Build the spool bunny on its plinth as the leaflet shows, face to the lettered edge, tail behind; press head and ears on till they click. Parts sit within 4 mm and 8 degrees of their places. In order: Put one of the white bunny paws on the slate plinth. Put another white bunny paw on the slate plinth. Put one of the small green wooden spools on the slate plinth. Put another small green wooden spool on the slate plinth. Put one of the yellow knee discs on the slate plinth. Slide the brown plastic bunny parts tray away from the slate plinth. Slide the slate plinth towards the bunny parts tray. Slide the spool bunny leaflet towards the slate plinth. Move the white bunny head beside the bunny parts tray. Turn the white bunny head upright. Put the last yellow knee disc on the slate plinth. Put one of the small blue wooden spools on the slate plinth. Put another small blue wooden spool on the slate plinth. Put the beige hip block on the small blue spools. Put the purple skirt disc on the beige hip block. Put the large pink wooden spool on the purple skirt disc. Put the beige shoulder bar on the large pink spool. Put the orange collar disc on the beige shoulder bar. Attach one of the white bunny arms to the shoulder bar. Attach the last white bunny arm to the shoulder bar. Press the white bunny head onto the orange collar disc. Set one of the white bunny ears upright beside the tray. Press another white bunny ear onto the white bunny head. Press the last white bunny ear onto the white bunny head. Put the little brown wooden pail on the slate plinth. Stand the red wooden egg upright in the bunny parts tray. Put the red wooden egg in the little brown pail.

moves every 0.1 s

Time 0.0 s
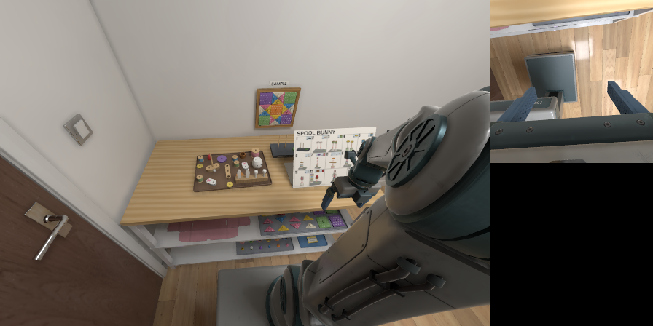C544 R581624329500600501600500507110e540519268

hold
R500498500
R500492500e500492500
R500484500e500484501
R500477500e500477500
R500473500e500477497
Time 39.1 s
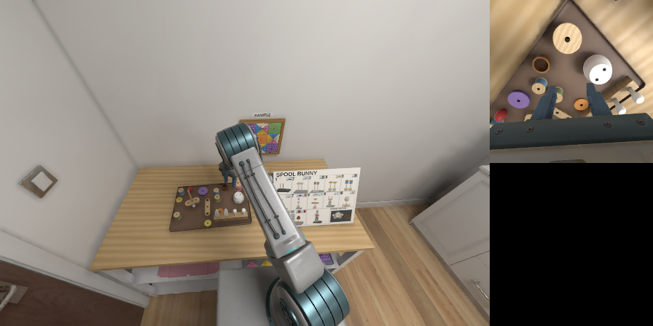C544 R477683400496600493583499444046e495569340

R455514482506481497500
R460521484505483498500
R467528487505486499500
R479528492503491499500
R490523496
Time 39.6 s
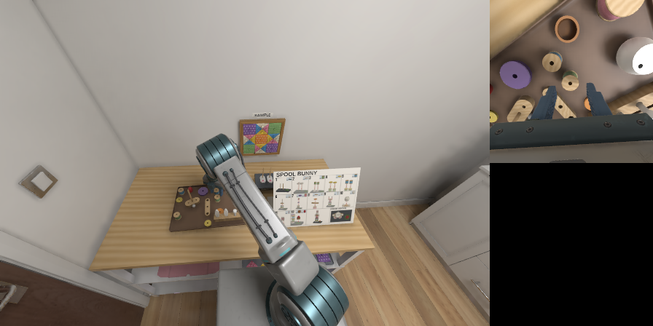C544 R460695394500600500594499465046e483574336

R498514499
R501508500
R500503500
hold
hold
hold
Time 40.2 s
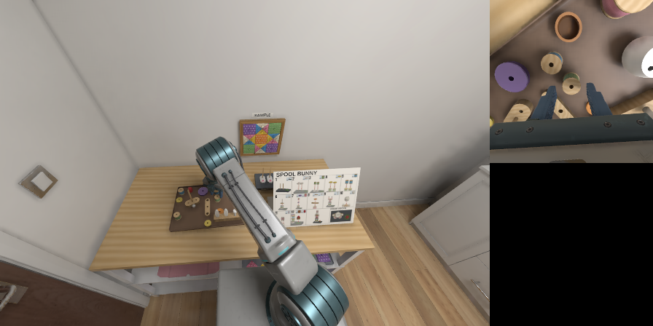C544 R460698394500600500593500464046e482577336

R500509499
R500518499
R500522499
R500518500
R501511499
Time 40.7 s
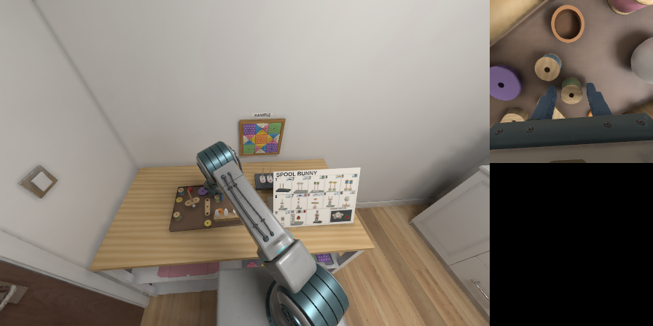C544 R460706393500600499593499464046e481583338

hold
R500500500
R500500500500499500460
R500500500500499500460
R500500500500500500469
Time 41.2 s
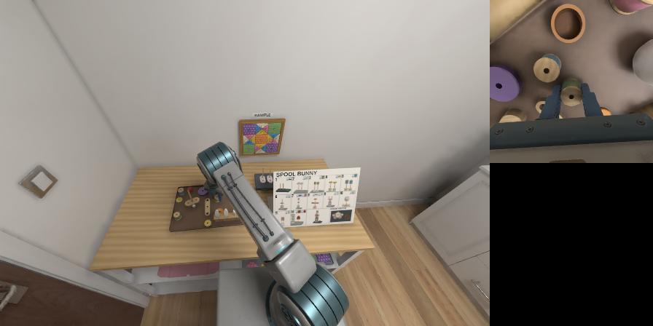C544 R460707393500600500594500465030e481583339

hold
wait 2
R500494500
R501487500
R504476502501499500500
R510470506500498500500e507478494
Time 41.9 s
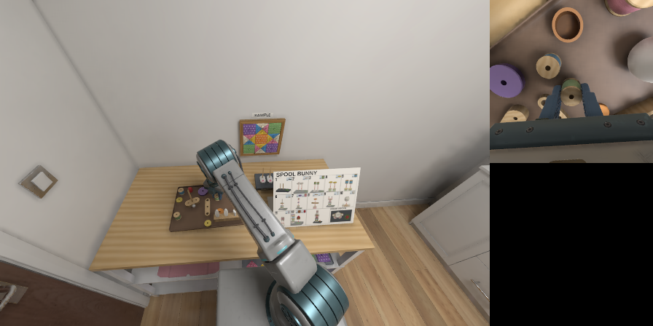C544 R461702393500600500594500465030e481580337

R523468513500496500500e515479500
R536472519499494500500e524482507
R545476524500492500500
R547478525500492500500
R547480525500492500500
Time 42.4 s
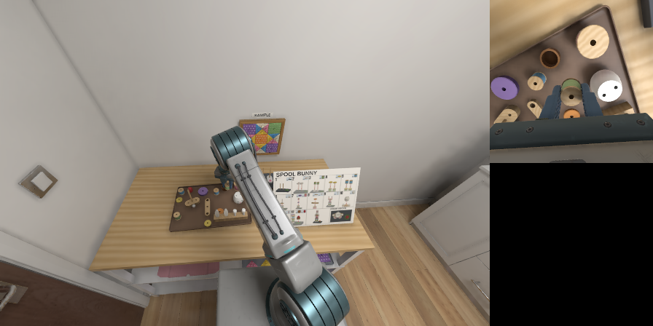C544 R478688403500600500597500475030e493571340

R546480526499492500500
R547480526500491500500
R546480525500492500500
R546479524500492500500
R547479525500492500500
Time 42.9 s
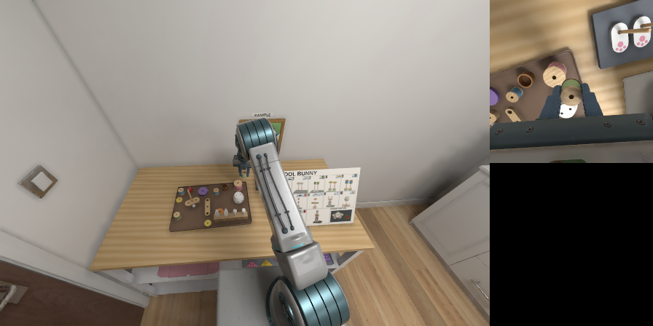C544 R501678415500600500599500489030e509568346

R547480526500492500500
R546481525500492500500
R543483523500492500500
R539486521500493500500
R527496514500495500500
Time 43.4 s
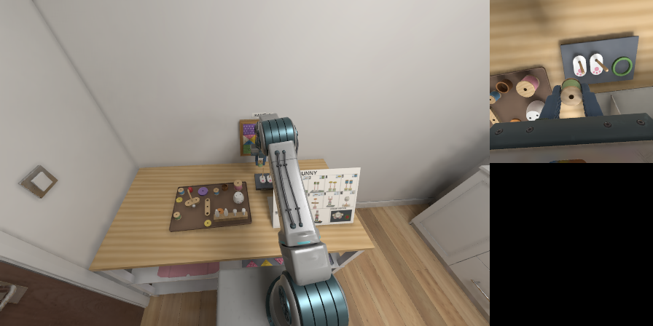C544 R523669427500600500600500503030e523569350

R515507508
R505510503500499500500
R502507502
hold
R500501500
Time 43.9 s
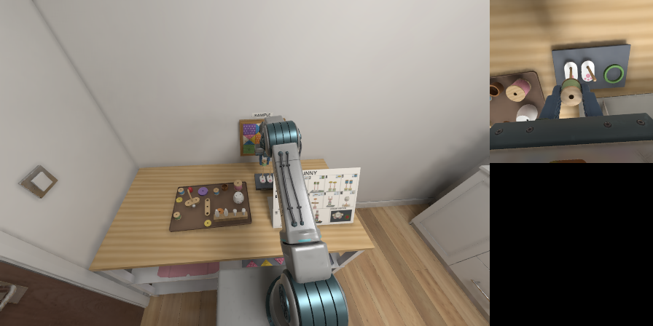C544 R527672430500600500600500506030e526573352

hold
hold
R500507499
R500514499
R500516499
R500511500
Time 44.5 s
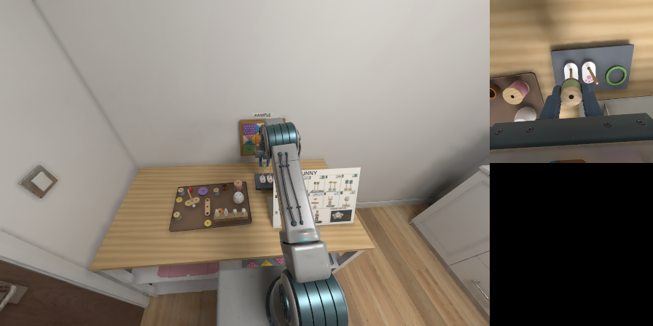C544 R527675430500600500600500506030e526575353

R500509499
R500510499
R500516500
R500522500
R500527500
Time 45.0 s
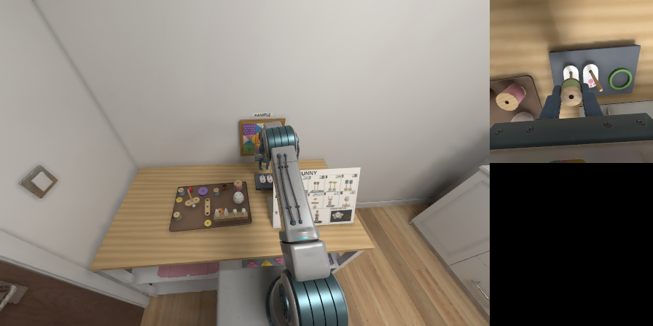C544 R527681430500600500600500506030e526579355

R500528500
R500529499
R500528499
R500523499
R500515500
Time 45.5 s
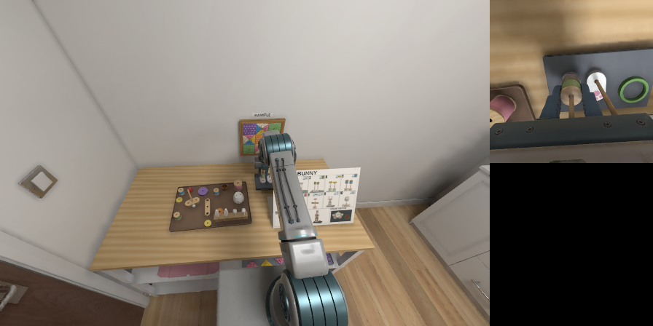C544 R527697429500600500600500506029e526588358

R501507500
R501503500
hold
hold
R500501500500500500512
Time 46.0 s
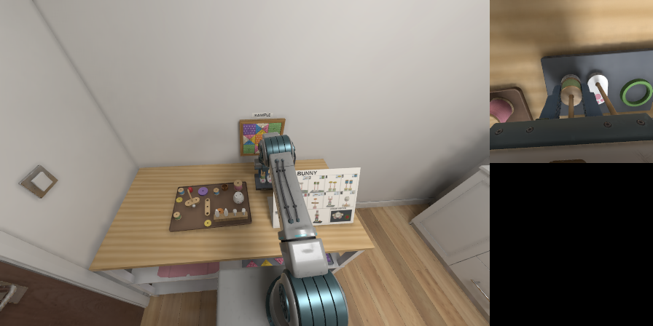C544 R527698430500600500600500506029e526589359

hold
hold
hold
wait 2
R500495500
R500490500
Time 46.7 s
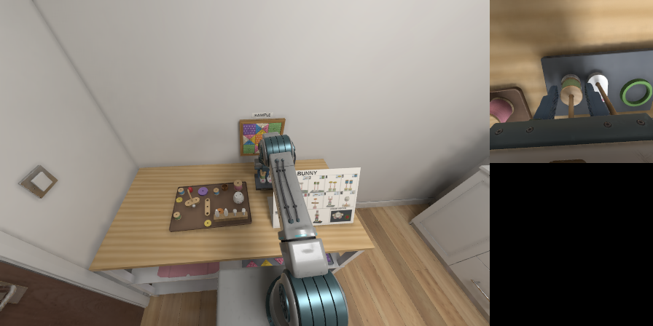C544 R527698429500600500600500506041e526589358

R500484500
R500480500
R500470500
R499461499500499500500
R493452497500498500500
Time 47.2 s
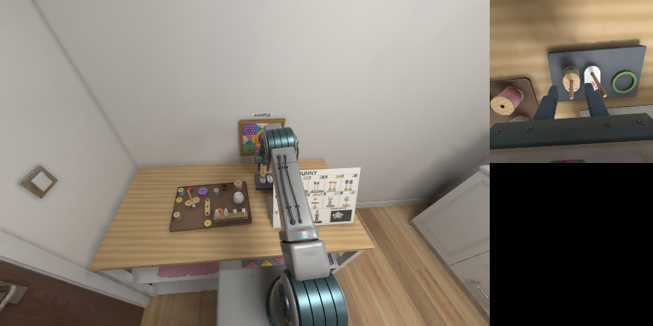C544 R527683429500600500600500506041e526580355

R485450493500496500500
R472457485500492500500e483466481
R461469479500489500505
R453485475499487500500
R450496473499486500500
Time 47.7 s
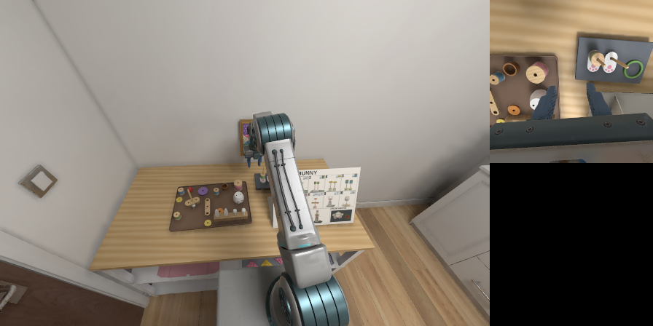C544 R510667420500600500597500523046e518564347

R449504472500485500500
R449505472500485500500
R449506472500486500500
R450507473500486500500
R449507472500486500500
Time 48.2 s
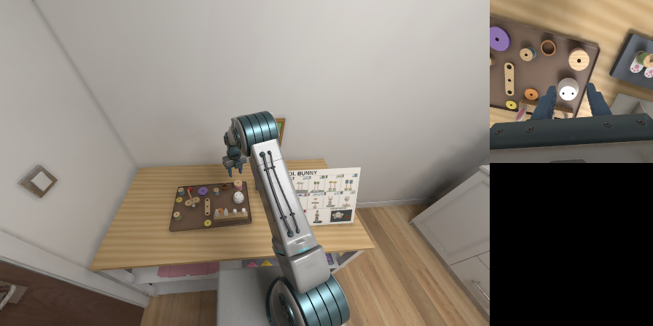C544 R487670407500600501590500544046e507560340

R449507472499485500500
R449506472499486500500
R450507472500486500500
R449507472500486500500
R449507472500485500500
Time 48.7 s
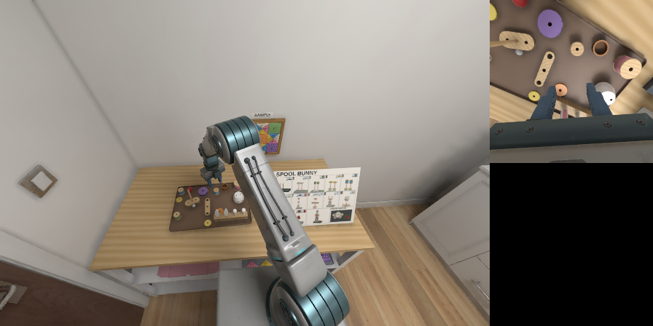C544 R459674392500600500574500567046e495560334

R449507473500485501500
R450506473500486501500
R450507472500486500500
R449507472500486500500
R449507472500485500500
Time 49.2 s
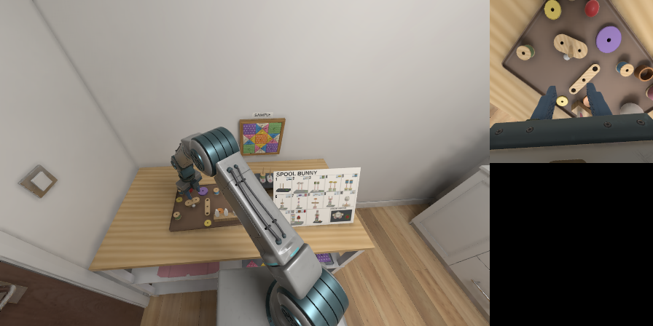C544 R433677378500600500555500583046e483565329

R450508473500486500500
R452514474500486500500
R456523476500487500500
R467533481500490501500
R479539487500494501500
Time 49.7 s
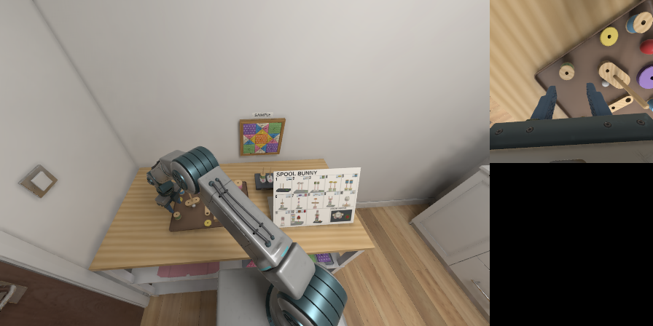C544 R413686367500600500537500593046e470576325

R491534494
R496524498
R499514500
R500508501
R501503501
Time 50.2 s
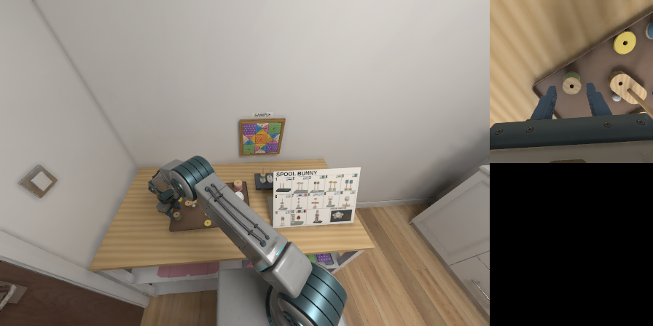C544 R410698366500600500535500594046e466585326

hold
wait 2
R500500500
R500505500
R500514500
R500520500
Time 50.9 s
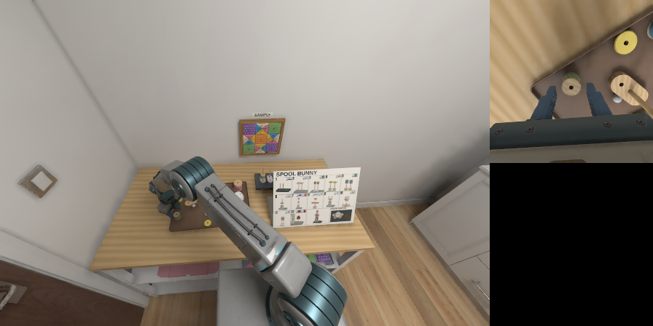C544 R411699366500600500535500593046e466587326

R500521500
R500514500
hold
R500501500
hold
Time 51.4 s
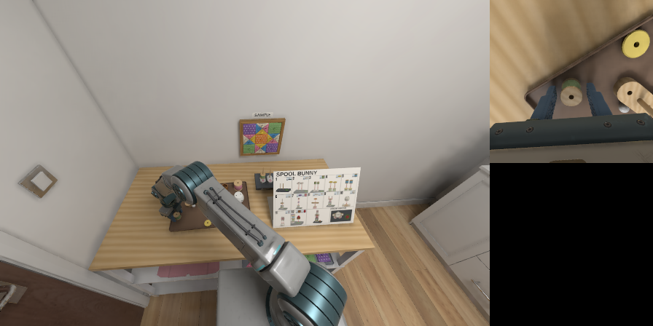C544 R410706366500600500535500594046e465591327

R500500500500500500460
R500500500500500500460
R501500500500500500460
R501500500500500500490
R501500500500500500490
R500500500500500500490
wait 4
R500494500
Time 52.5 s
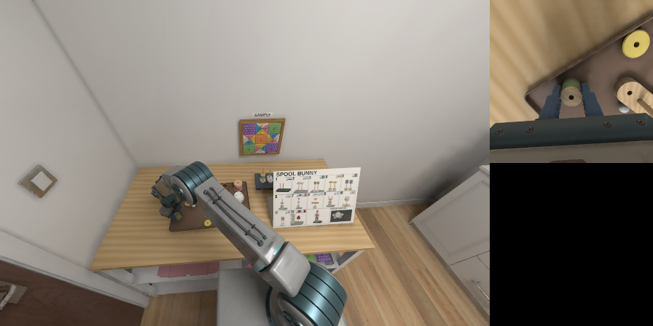C544 R411706366500600500535500594030e465591327

R501487500
R505476503
R513470507
R528471514
R542478521
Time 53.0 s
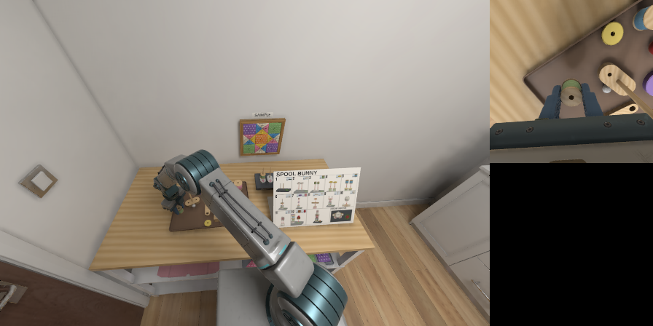C544 R418694369500600501535500594030e470581328

R550484525
R552487526
R551488526e529481513
R552488526e529483513
R552488526e530485513
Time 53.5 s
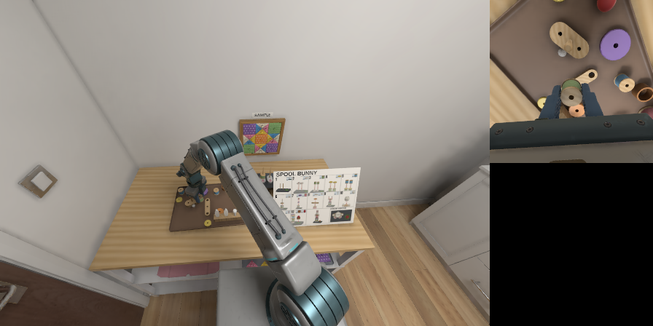C544 R441689381500600500535500594030e485570335

R552488526e532486513
R552488526e532488512
R552487526e533490512
R552488526e533492511
R552488526e533493510
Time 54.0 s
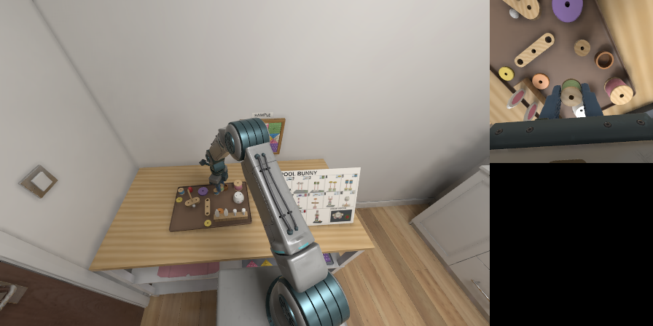C544 R470682396500600500535500594030e501564341

R551488526e532495509
R552488526e532496508
R552488526e531497508
R552488526e531499508
R552488526e530501508
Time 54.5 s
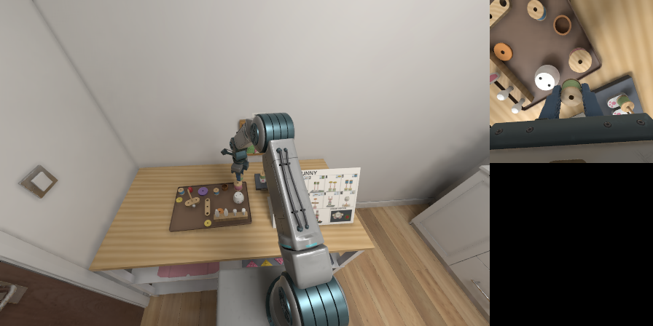C544 R496676409500600500535500594030e517562345

R552488526e529503507
R552488526e529505508
R552489526500500500500e528507507
R552488527
R551489526
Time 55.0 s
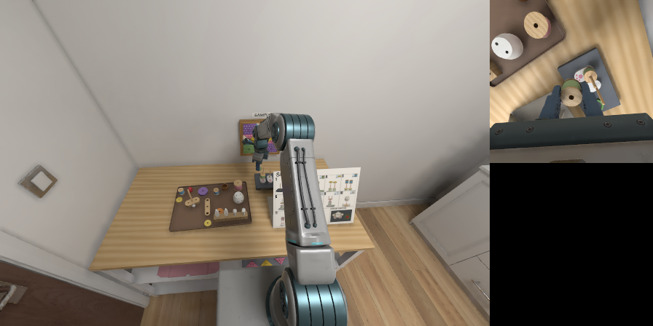C544 R519670421500600500535500594030e532565348

R549490525
R544493522500500500500
R530501515
R515509508
R505512503
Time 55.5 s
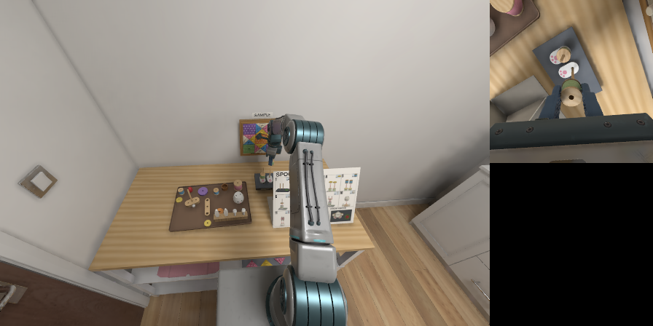C544 R537669430500600500535500594030e541571352

R502507501
R502503500
hold
hold
hold
R500507500
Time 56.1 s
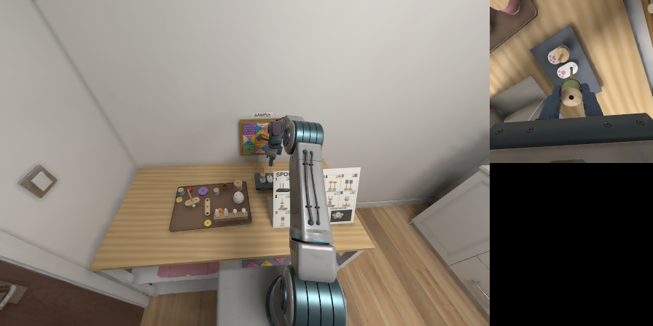C544 R538671430500600500535500594030e542573353

R500514500
R500516500
R500511500
R500509499
R500510499
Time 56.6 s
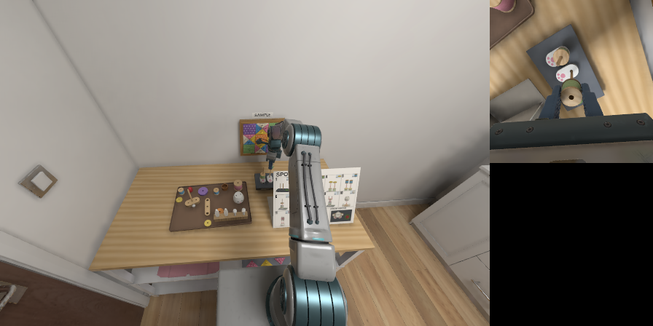C544 R538678430500600500535500594030e542576354

R500516500
R500522500
R500527500
R500528500
R500529499
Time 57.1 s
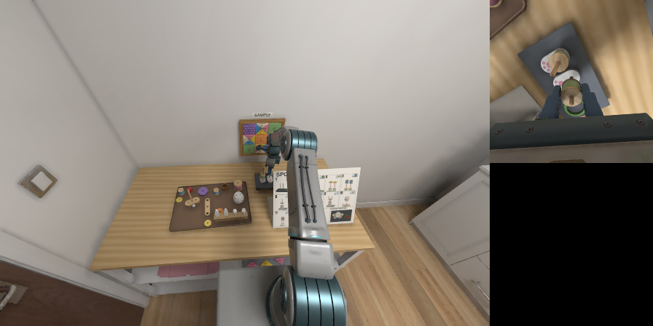C544 R538688430500600500535500594030e542583357

R500528499
R500523499
R500516499
R500508499
hold
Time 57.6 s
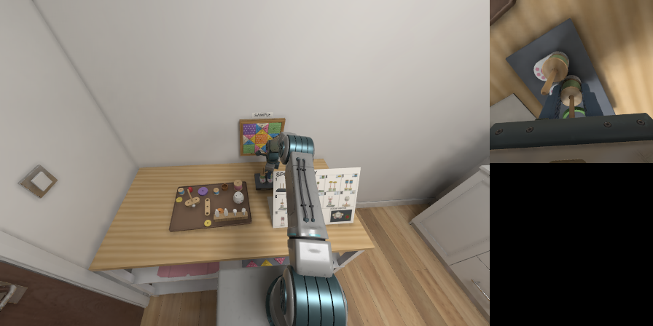C544 R538698430500600500535499594030e541589359

hold
R500501499499500500511
hold
hold
R500499501
hold
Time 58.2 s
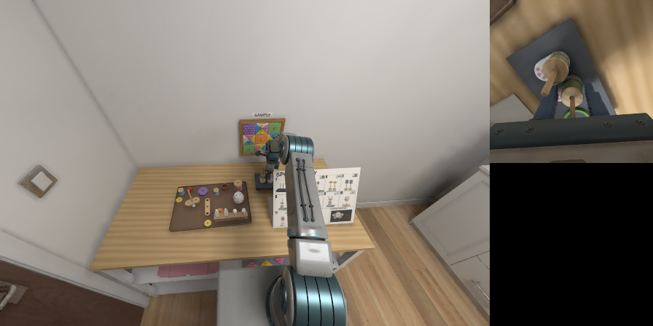C544 R538698430500600500535500594041e541590359

hold
hold
R500493500
R500486500
R500478500
R500477500
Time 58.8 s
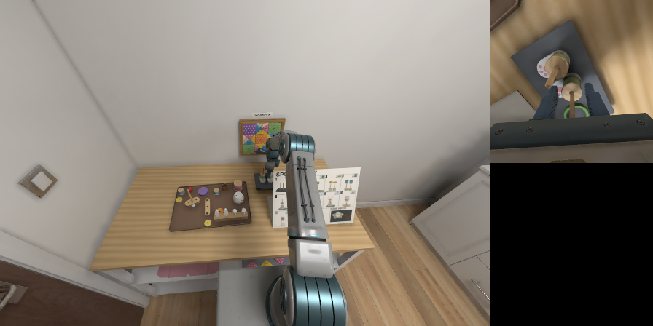C544 R538695430500600500535500594041e541586358

R500479501
R500484500
hold
R500497500
hold
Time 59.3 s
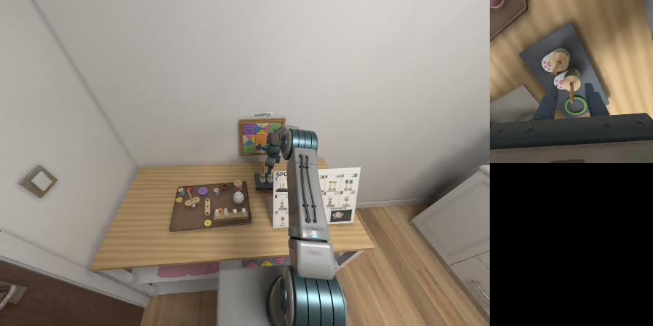C544 R538687430500600500535500594041e542582356

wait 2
R500499500
Re500500499
Re500502497
Re500504496
Re500506495
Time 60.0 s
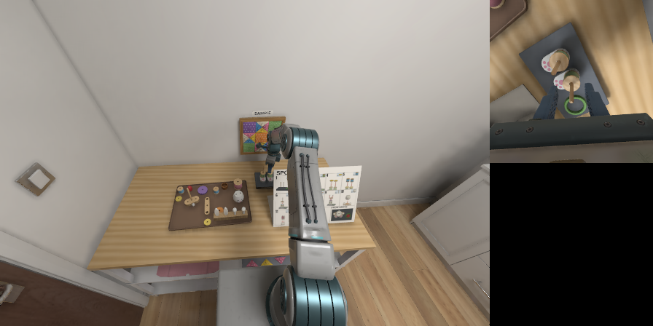C544 R538683430500600500535500594041e542579356

Re500507495
Re500508495
Re500507495
R500500500e500507496
Re500505497
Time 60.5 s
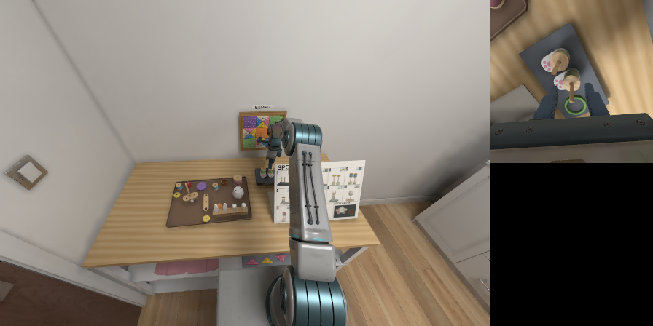C544 R538675430500600500535500594041e542575354

hold
hold
hold
hold
hold
R500490500
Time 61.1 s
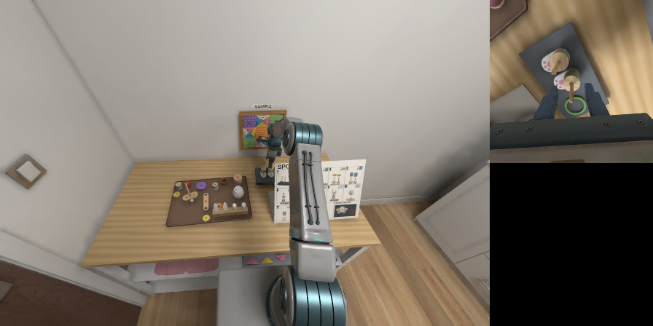C544 R538674430500600500535500594041e542574353

R498479500
R492465498501502500500
R483459495500504500500
R468461491500508500500
R456472488500511500509
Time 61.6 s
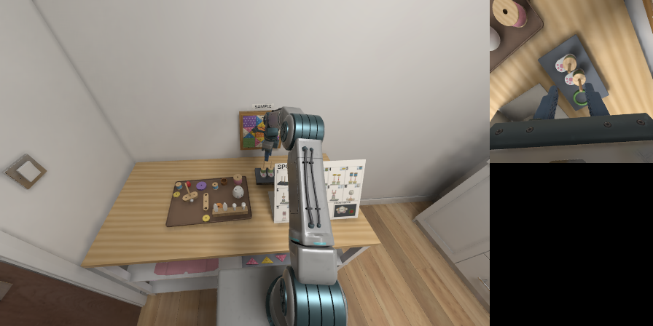C544 R529657427500600500542500591041e538565348

R446488485500513500500
R443499484500514500500
R442507483499514500500
R442508484500514500500
R442509483500514500500
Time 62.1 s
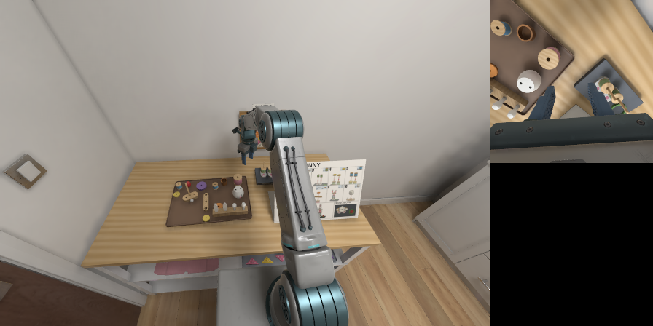C544 R501657419500600500563500578050e522560344

R443509483500515500500
R443509483500515500500
R443510484500514500500
R443509484500514500500
R443509484500514500500
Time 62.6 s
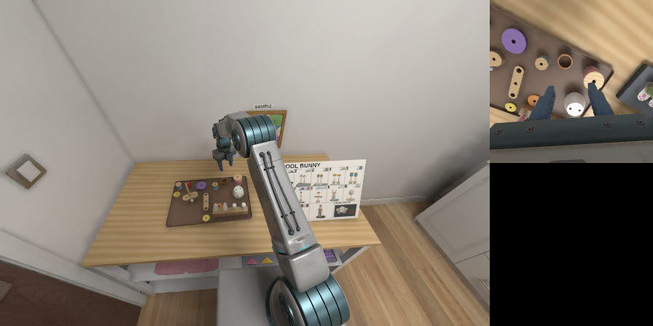C544 R472662411500600500580500559050e506562341

R442509483500514500500
R442509484500514500500
R442510484500514500500
R443509484501514500500
R443509483501514500500
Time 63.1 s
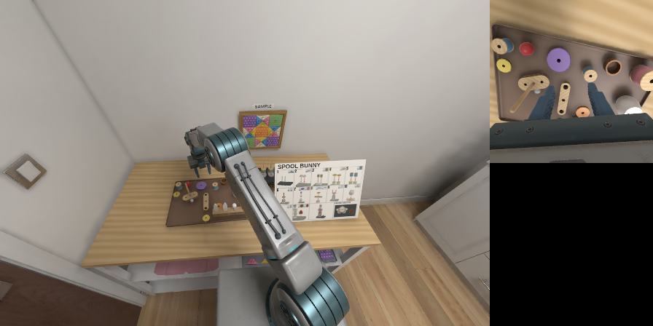C544 R443667403500600500593500538050e488570337

R443509483501514500500
R443510484500514500500
R443511484500514500500
R445516484500514500500
R449523485501513500500
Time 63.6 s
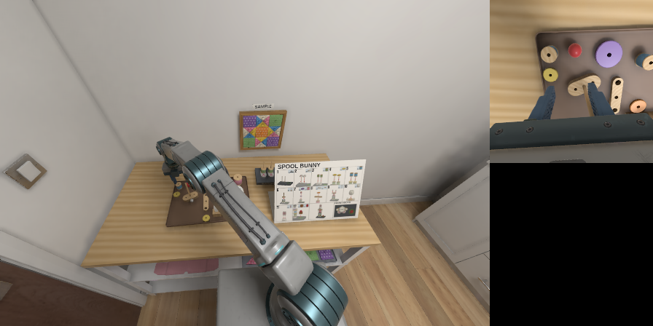C544 R415673395501600500599499514050e472587333

R461534489501510500500
R474541493500506501500
R488537497500503501500
R495526499
R499514500
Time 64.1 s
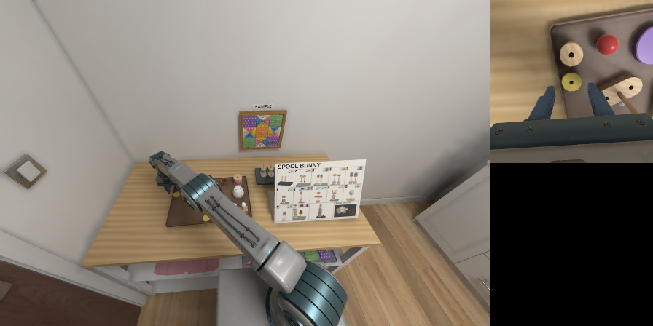C544 R405689392500600500600500506050e466609331

R500508500
hold
R500501500
hold
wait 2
R501506500
